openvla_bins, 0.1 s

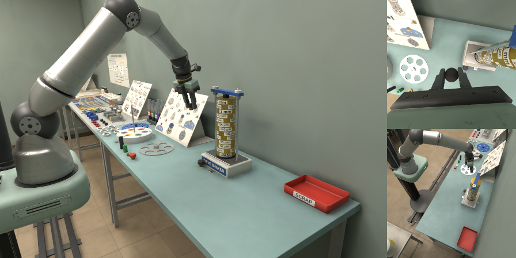R -10 -105 1151, 22 85 48, 74 17 -65, 30. Base. Camera 500, -3 -96 -29

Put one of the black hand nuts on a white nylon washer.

131 120 122 128 115 124 0 128 128 128
